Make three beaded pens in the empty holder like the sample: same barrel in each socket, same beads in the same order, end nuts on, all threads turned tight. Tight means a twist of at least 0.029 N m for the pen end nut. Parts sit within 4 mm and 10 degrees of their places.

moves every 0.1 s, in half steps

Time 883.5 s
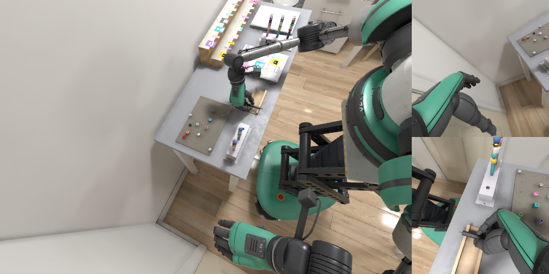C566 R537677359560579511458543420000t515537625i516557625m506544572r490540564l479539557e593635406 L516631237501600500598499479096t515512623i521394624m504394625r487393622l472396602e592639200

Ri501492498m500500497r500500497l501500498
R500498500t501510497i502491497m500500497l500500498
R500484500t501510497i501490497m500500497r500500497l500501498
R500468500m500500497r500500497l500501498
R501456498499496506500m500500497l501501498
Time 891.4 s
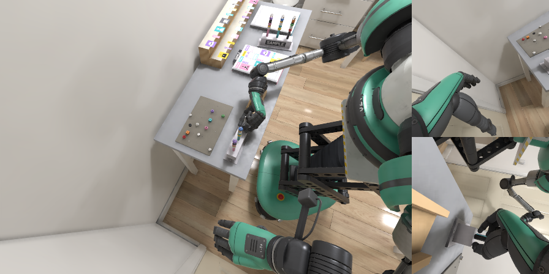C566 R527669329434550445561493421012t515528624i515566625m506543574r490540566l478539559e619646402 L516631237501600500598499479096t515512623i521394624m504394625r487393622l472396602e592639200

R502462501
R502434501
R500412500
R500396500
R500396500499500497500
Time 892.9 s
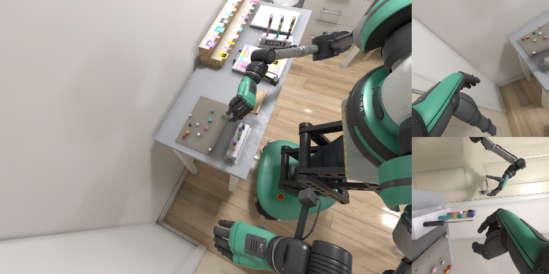C566 R511645328431565470511468406012t515528624i515566625m506543575r490540566l479539560e610644403 L516631237501600500598499479096t515512623i521394624m504394625r487393622l472396602e592639200

R465512496489534479500
R466514498491532480500
R464512497491532480500
R464512497491532480500
R464512497489532479500
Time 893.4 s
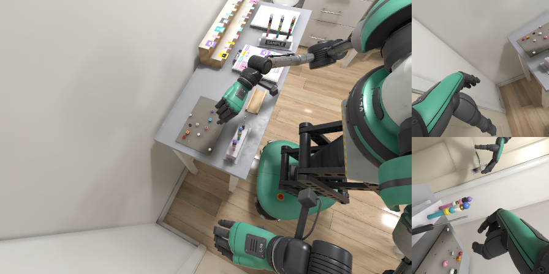C566 R502649328437575483478461411012t515528624i515566625m506543575r490540566l479539560e606648396 L516631237501600500598499479096t515512623i521394624m504394625r487393622l472396602e592639200

R464514497491532480500
R464514497491534480500
R465512496491534480500
R464512497491532480500
R463512496491532480500
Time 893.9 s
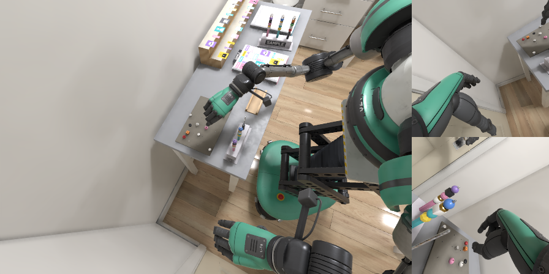C566 R494653328447585493447461425012t515528624i515566625m506543575r490540566l479539560e601652384 L516631237501600500598499479096t515512623i521394624m504394625r487393622l472396602e592639200

R462514498491532480500
R462512498491532480500e468498472
R464512497491532480500e463488487
R464514497491532480500e461484491
R464514497489532479500e458482492
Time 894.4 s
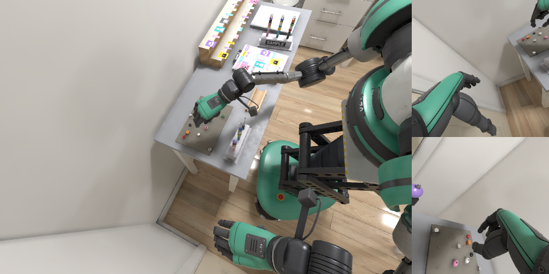C566 R484657328462592498422467447012t515528624i515566625m506543575r490540566l479539560e592651377 L516631237501600500598499479096t515512623i521394624m504394625r487393622l472396602e592639200

R463514499489532479500e453476497
R462512498491532480500e450472503
R462512498491532480500e448466502
R462514498491534480500e449464500
R463514499489534479500e450460498
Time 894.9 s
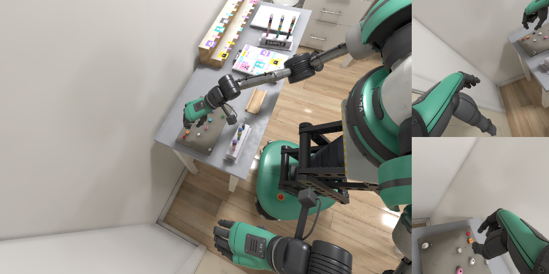C566 R475661327479598498405479475012t515528624i515566625m506543575r490540566l479539560e579644377 L515631237501600500598499479096t515512623i521394624m504394625r487393622l472396602e592639200

R463514499489532479500e449458495
R463512499491532480500e450456491
R462514501491532480500e454462475
R462516501491530480500
R468524499491526483500
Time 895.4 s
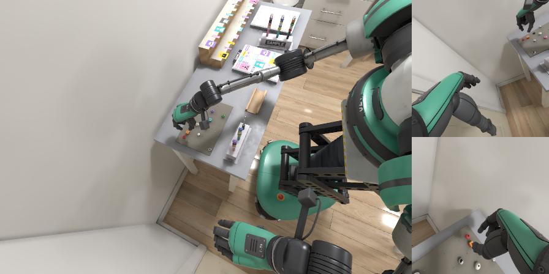C566 R466666328495600493400495504012t515528624i515566625m506543575r490540566l479539560e567634372 L515631237501600500598499479096t515512623i521394624m504394625r487393622l472396602e592639200

R475530499494522487500
R486538501497514493500
R496538500
R502528501
hold
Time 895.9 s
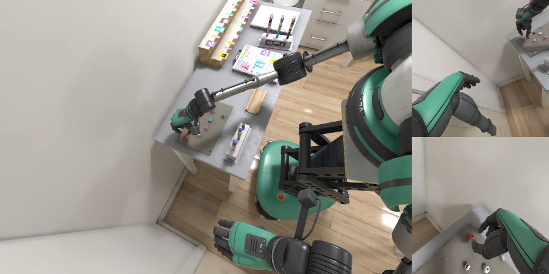C566 R464674328499600492401500512012t515528624i515566625m506543575r490540566l479539560e565632366 L516631237501600500598499479096t515512623i521394624m504394625r487393622l472396602e592639200

hold
hold
R497506493
R494514487
R495520485
R495520492e494494499
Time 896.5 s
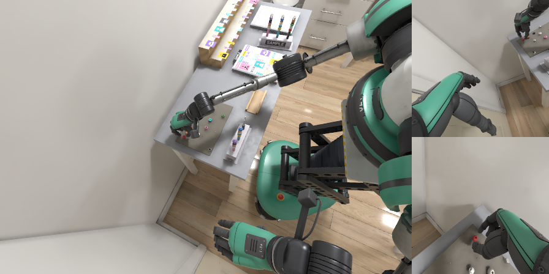C566 R463677325499600492401500512012t515528624i515566625m506543575r490540566l479539560e565632364 L515631237501600500598499479096t515512623i521394624m504394625r487393622l472396602e592639200

R499520497e494492506
R500516500t500503500i500499500e496494507
R502512501498500499500t500505500i500496500e498498503
R500508500t500505500
Rt500505500i500496500
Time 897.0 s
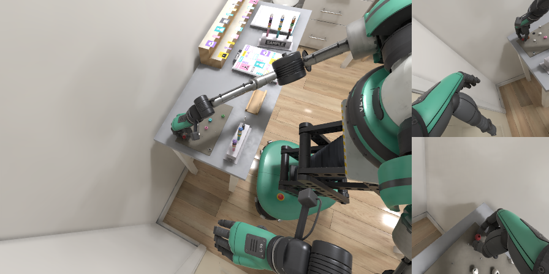C566 R463680325499600491401500512007t514531625i515562625m506543575r490540566l479539560e564631365 L516631237501600500598499479096t515512623i521394624m504394625r487393622l472396602e592639200

Rt500505500i500496500
Rt500505500i500496501
Rt500506499i500496500
Rt501504499i501498499m500500499
Rt501506498i501495498m500500497r500500498l500501498
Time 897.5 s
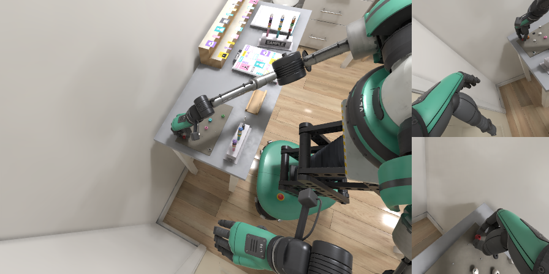C566 R463680325499600491401500512003t515534625i516560626m506543574r490540566l479539559e564631365 L516631237501600500598499479096t515512623i521394624m504394625r487393622l472396602e592639200

Ri501495498r500500497l501500497
Rt501508498i501493498m500500497
R500498500m500500497r500500497l501500498
R500486500m500500497r500500497l500500498
R502470501
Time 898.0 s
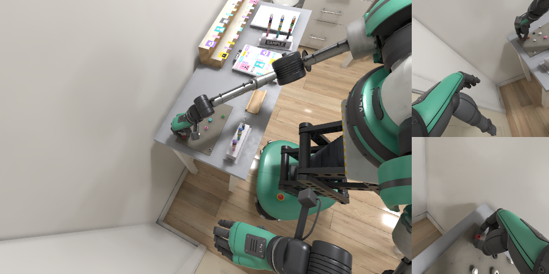C566 R463678325499600491401500512002t515535625i516560625m506544569r490540562l479539556e564631365 L515631237501600500598499479096t515512623i521394624m504394625r487393622l472396602e592639200

R513456501m500500497r500501498l500501498
R528452503
R551446505500498500500
R567442505500496500500r500501499
R576438505
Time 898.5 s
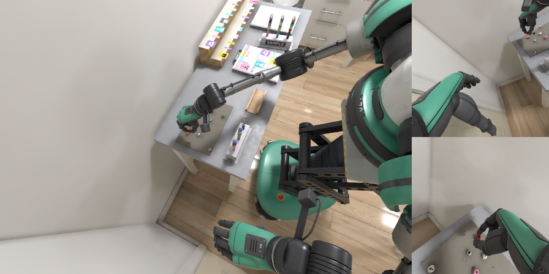C566 R474665326498600491401499510002t515535625i516560625m506544567r490541560l479541554e568634373 L515631237501600500598499479096t515512623i521394624m504394625r487393622l472396602e592639200

R579436505501496498500
R579436505501494498500e520508540
R577438504
R579438505499496497500
R580438503499496497500
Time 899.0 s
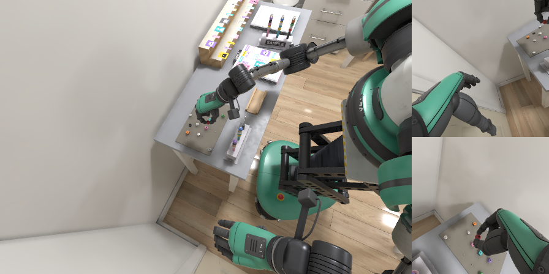C566 R494649327498600491400499507002t515535625i516560625m506544567r490541560l479540554e574637382 L515631237501600500598499479096t515512623i521394624m504394625r487393622l472396602e591639200

R580438506501496498500
R583444505501496498500
R586458504501496498500
R586472504
R586486504499498497500
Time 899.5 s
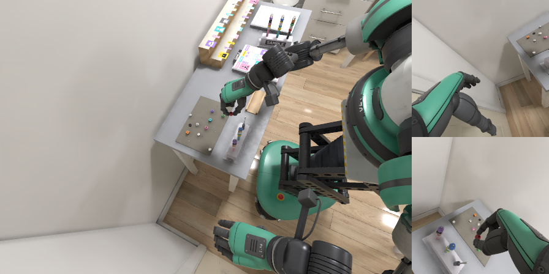C566 R515638328498600491400499505002t515535625i516560625m506544567r490541560l479540554e579639387 L516631237501600500598499479096t515512623i521394624m504394625r487393622l472396602e591639200

R579494505499498497500e527510521
R559504502
R537512501501498498500
R516520500
R504520500
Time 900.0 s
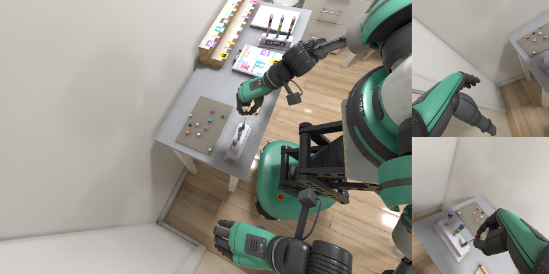C566 R526640328499600491400500503002t515535625i516560625m506544567r490541560l479540554e585642391 L516631237501600500598499479096t515512623i521394624m504394625r487393622l472396602e592639200

R500514500
R500506500
hold
hold
R498504499
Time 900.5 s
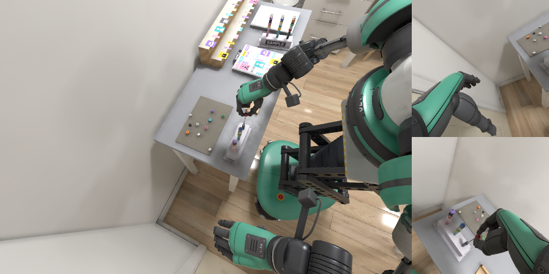C566 R526641328500600491400500503002t515535625i516560625m506544567r490541560l479540554e586642392 L516631237501600500598499479096t515512623i521394624m504394625r487393622l472396602e592639200

R498506499
R500508500
R500508500
R500508500
R500508500
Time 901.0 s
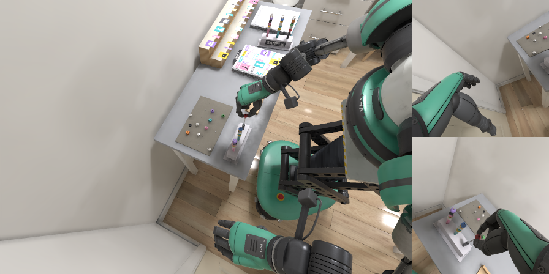C566 R526643328500600491400500503002t515535625i516560625m506544567r490541560l479540554e587643392 L516631237501600500598499479096t515512623i521394624m504394625r487393622l472396602e592639200

hold
R500502500
hold
hold
R500516500
R500534500
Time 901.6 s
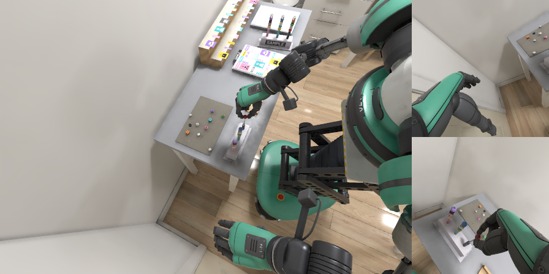C566 R525646328500600491400500503002t515535625i516560625m506544567r490541560l479540554e588643392 L516631237501600500598499479096t515512623i521394624m504394625r487393622l472396602e592639200

R502548501
R502552501
R500550500
R500542500t501505499i501495499r500501499
R500526500t500502500i500498500r500500499
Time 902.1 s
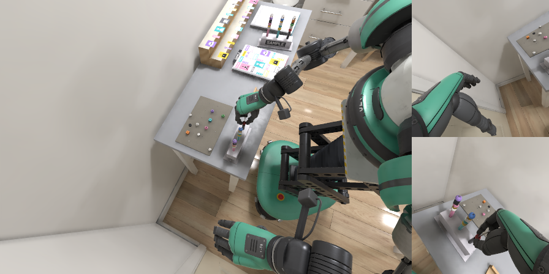C566 R526658328500600491400500503002t515535625i516560626m506544567r490541559l479540554e595646394 L516631237501600500598499479096t515512623i521394624m504394625r487393622l472396602e592639200

R500512500t500499500i500501500r500499500
Rt500499500r500500501
Rt500498499i500502499
Rt500498500i500503500
Rt500493500i499506500m500500501r500500501l500500501
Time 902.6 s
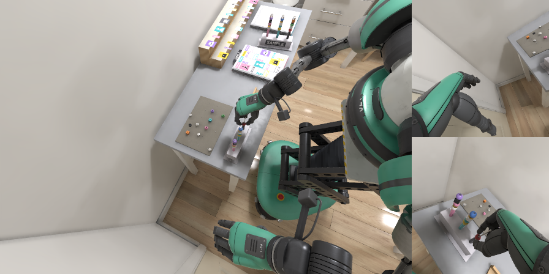C566 R526659328500600491400500503006t515533625i516563625m506544567r490541560l479540554e596646395 L516631237501600500598499479096t515512623i521394624m504394625r487393622l472396602e592639200

Rt500494500i499504500m500500502r500500502l500499502
R500492500t500496500i499502500r500500503l500498503
R500478500m500500502r499500503l501498503
R500456500m500500502
R501432498m500500502r500500502l501500502
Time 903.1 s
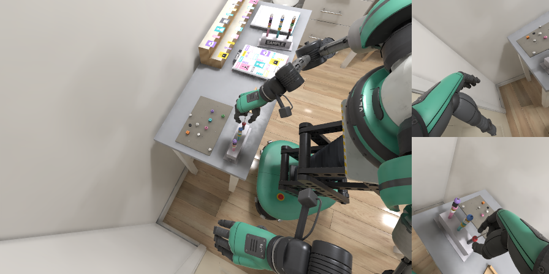C566 R526653328499600491400500503013t515527625i515567626m506543570r490541564l479538558e594645394 L516631237501600500598499479096t515512623i521394624m504394625r487393622l472396602e592639200

R493420500500498500500m500500502r500500502
R477424507500492500500m500500502
R452446514500484500500m500500502r500499501l500501501
R427480522500474500500m500500502r500499501e470470512
R410510526500470500500m500500502
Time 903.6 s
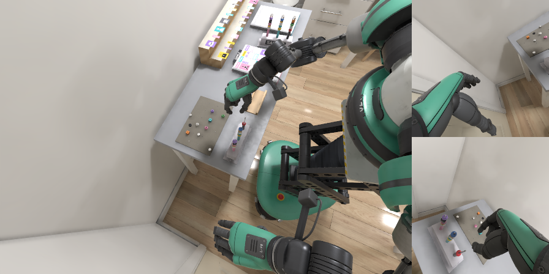C566 R514640331501600492401500490012t515527625i515566626m507543573r490540566l479539559e584640392 L516631237501600500598499479096t515512623i521394624m504394625r487393622l472396602e592639200

R405528530500472500500m500500502
R408538526499474502500
R414550523499478502500
R419558522499482502500
R424566522499486502500
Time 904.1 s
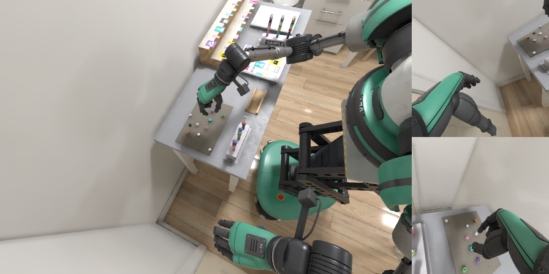C566 R493652338504600491405501470012t515528625i515566626m507543574r490540566l479539560e579636393 L516631237501600500598499479096t515512623i521394624m504394625r487393622l472396602e592639200

R424568522501488503500
R427568522501488503500
R438564519501488503500
R458560512499492502500
R477556507
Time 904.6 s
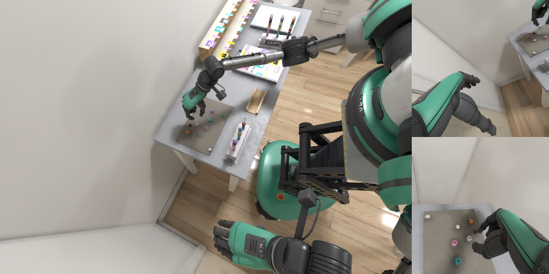C566 R478668342504600491408501461012t515528625i515566626m507543574r490540566l479539560e574634388 L515631237501600500598499479096t515512623i521394624m504394625r487393622l472396602e592639200

R490548501
R497536501
R502520501502500501500
hold
hold
hold
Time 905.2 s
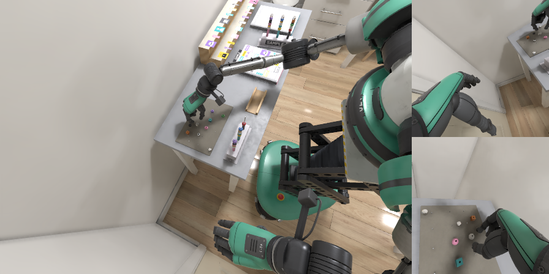C566 R477674342504600492408500461012t515528625i515566626m507543574r490540566l479539560e575636386 L516631237501600500598499479096t515512623i521394624m504394625r487393622l472396602e592639200

R500506493
R501514487
R501520487
R502520492
R500518496
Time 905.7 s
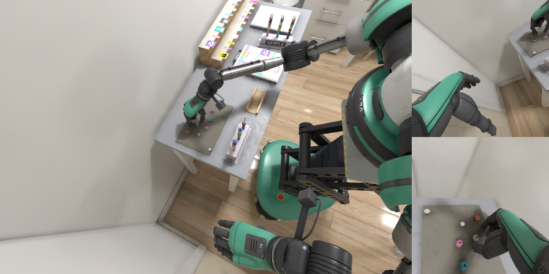C566 R477678340504600492408500461012t515528625i515566626m507543574r490540566l479539560e575637385 L515631237501600500598499479096t515512623i521394624m504394625r487393622l472396602e592639200

R500516500t500504500i500496500
R500512500t500506500i500494500
R500508500t500506500
R500504500t500506500i501494500
Rt501506500i501494500
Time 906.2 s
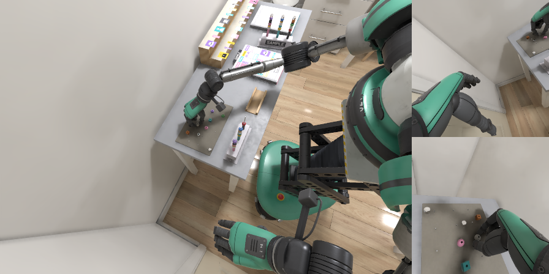C566 R477680340503600492408500461004t515533625i515561626m507543574r490540566l479539560e575637384 L516631237501600500598499479096t515512623i521394624m504394625r487393622l472396602e592639200

Rt500507499i500499499
Rt501505498i501495498
Rt501508497i501492497m500500497r500500498l500500498
Rr500500497
Ri501493498m500500497l500500497
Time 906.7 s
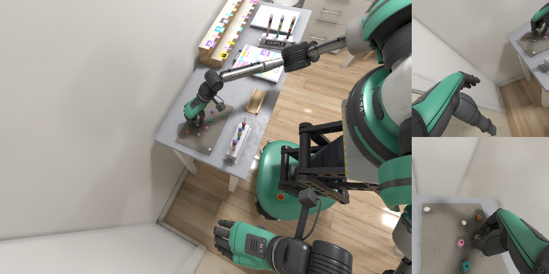C566 R477680340504600492408500461003t515534625i516559625m507543571r490540564l479539557e575637384 L516631237501600500598499479096t515512623i521394624m504394625r487393622l472396602e592639200

Rm500500497r500500497
Rm500500497r500500497l501501498
R502502501t500507498m500500497l501501498
R500500500
R500498500m500501498r500501498l500500498
R500494500
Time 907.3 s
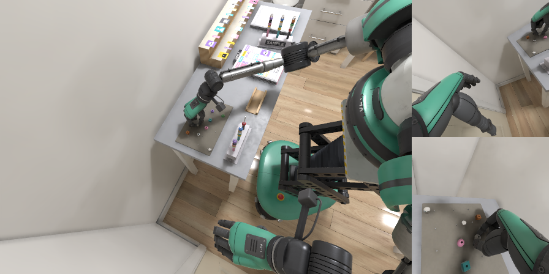C566 R477680340504600492408500461003t515534625i516559625m507544568r490540561l479540555e575637384 L516631237501600500598499479096t515512623i521394624m504394625r487393622l472396602e592639200

R502490501
R502486501
R503476499
R508462498
R526448495500502500500
